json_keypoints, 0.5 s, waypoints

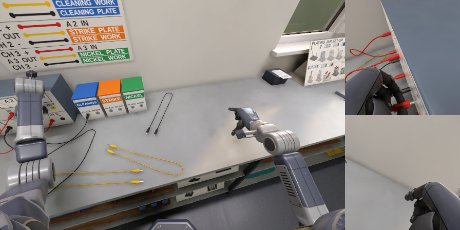R 535 -276 108, 47 15 -87, 88 0 48, 72, tips 15 -12 123, 16 105 124, 6 44 74, -10 40 66, -21 39 60. L 571 627 114, 39 9 -92, 30 -95 4, 0, tips 17 -36 105, 19 -56 107, 7 -44 64, -10 -43 57, -22 -41 52. Base. Head 0 46. Camera 113 0 582, 70 0 -72, 0 -100 0
{"right": {"points": [477.8, -293.6, 212.6, 494.4, -275.6, 86.5, 575.0, -275.8, 130.5], "thumb": [15.1, -12.3, 123.0], "index": [15.6, 105.5, 123.8], "middle": [6.1, 43.6, 74.2], "ring": [-9.9, 40.5, 66.1], "little": [-21.1, 38.9, 60.1]}, "left": {"points": [524.5, 616.9, 224.6, 573.9, 617.6, 114.8, 567.9, 636.7, 114.0], "thumb": [17.0, -35.8, 104.9], "index": [19.4, -55.7, 107.1], "middle": [6.7, -44.2, 64.0], "ring": [-9.8, -42.5, 57.3], "little": [-21.8, -41.5, 51.9]}, "base": [0.0, 0.0, 0.000], "head": [-0.001, 0.799]}

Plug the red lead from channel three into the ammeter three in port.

{"right": {"points": [478.6, -293.7, 212.2, 495.2, -275.8, 86.2, 575.4, -275.9, 129.9], "thumb": [14.9, -12.0, 123.1], "index": [15.8, 105.6, 124.2], "middle": [6.2, 43.5, 74.7], "ring": [-9.5, 40.5, 66.7], "little": [-20.8, 38.9, 60.0]}, "left": {"points": [533.2, 618.1, 225.2, 582.8, 618.6, 115.5, 576.7, 638.1, 114.7], "thumb": [20.6, -56.9, 93.0], "index": [23.1, -35.5, 93.0], "middle": [6.7, -45.0, 63.5], "ring": [-9.9, -42.8, 56.4], "little": [-21.5, -41.5, 51.7]}, "head": [-0.001, 0.801]}
